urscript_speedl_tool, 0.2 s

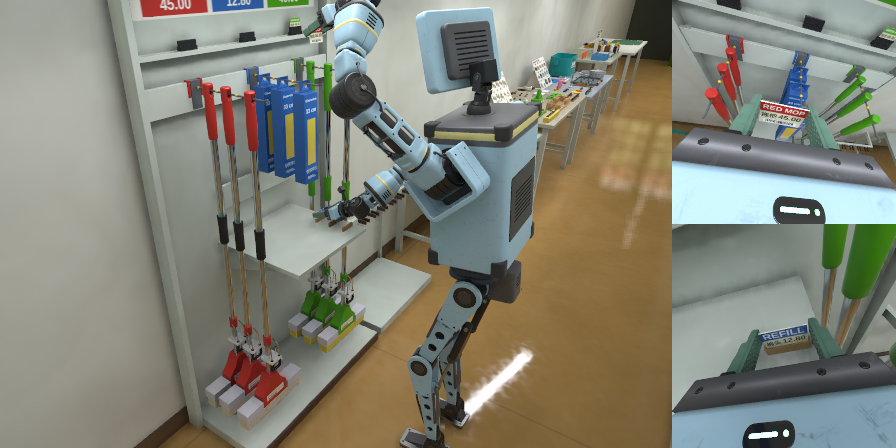R -62 922 1875, -76 36 54, 58 0 81, 65. L -62 160 1559, -68 50 54, 62 0 78, 59. Base. Camera 961, 0 46 89, 100 0 0

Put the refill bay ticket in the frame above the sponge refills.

speedl(in_tool([0.003, 0.001, -0.001, 0.00, 0.00, 0.00]), a=5) # right
rq_move(111) # right
speedl(in_tool([0.000, 0.000, 0.000, 0.00, 0.00, 0.00]), a=5) # left
rq_move(123) # left
set_base([0.000, 0.000, 0.00])
